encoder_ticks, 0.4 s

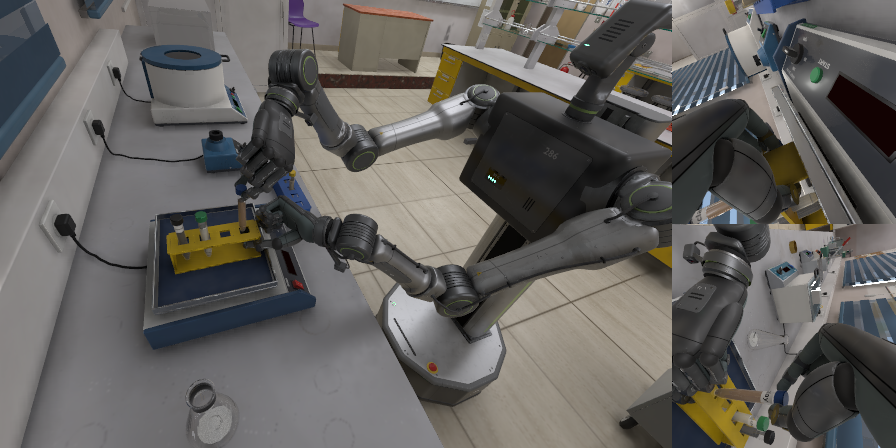R joints 72 11 72 46 -91 -76, 852 -49 269, 67 3 -74, -9 100 -4, 7, tips 17 38 148, 19 72 149, 8 53 74, -12 51 67, -26 50 60. L joints 47 -8 84 29 -56 -104, 852 -54 132, 96 -8 -27, 8 100 0, 11, tips 19 -36 146, 20 -76 147, 7 -54 74, -12 -51 66, -26 -50 60. Torso joints 647. Camera 913 439 623, -36 -66 -66, -92 37 14
2868,2179,2862,2569,1016,1182,7,17,38,148,19,72,149,8,53,74,-12,51,67,-26,50,60,2579,1952,3002,2375,1416,862,11,19,-36,146,20,-76,147,7,-54,74,-12,-51,66,-26,-50,60,647

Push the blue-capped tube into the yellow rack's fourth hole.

2875,2181,2863,2571,1006,1191,0,19,48,145,20,62,146,8,53,75,-12,51,67,-25,49,61,2579,1951,3005,2371,1413,865,0,21,-57,139,22,-54,140,7,-54,75,-12,-52,66,-25,-49,61,647
